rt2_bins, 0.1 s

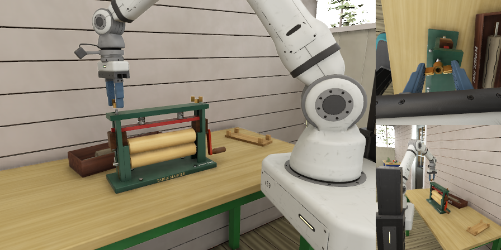R 540 -299 273, 1 0 -100, 52 -86 0, 44. Base. Camera 449 494 390, -15 -96 -24, -99 16 -2

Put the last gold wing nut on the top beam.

0 128 128 125 128 128 128 176 128 128 128
